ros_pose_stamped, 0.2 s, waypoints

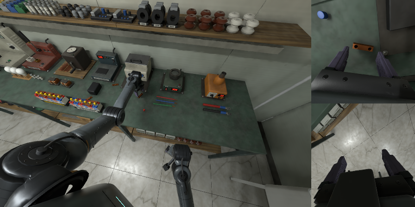R 321 -24 986, 0 0 -100, 0 -100 0, 94. L 582 504 937, 0 0 -100, 100 4 0, 70. Base. Camera 213 41 1713, 40 31 -86, 60 -80 0
right_pose: {position: {x: 0.3206, y: -0.0242, z: 0.9865}, orientation: {x: 1.000, y: 0.000, z: 0.000, w: 0.000}}
right_gripper: {position: 0.0940}
left_pose: {position: {x: 0.5819, y: 0.5039, z: 0.9371}, orientation: {x: -0.692, y: -0.722, z: 0.001, w: 0.001}}
left_gripper: {position: 0.0700}
base: {forward: 0.0000, left: 0.0000, turn_left: 0.000}

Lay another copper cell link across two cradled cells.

right_pose: {position: {x: 0.3205, y: -0.0242, z: 0.9862}, orientation: {x: 1.000, y: 0.000, z: 0.000, w: 0.000}}
left_pose: {position: {x: 0.5816, y: 0.5043, z: 0.9251}, orientation: {x: -0.692, y: -0.722, z: 0.000, w: 0.001}}
base: {forward: -0.0001, left: 0.0000, turn_left: 0.000}
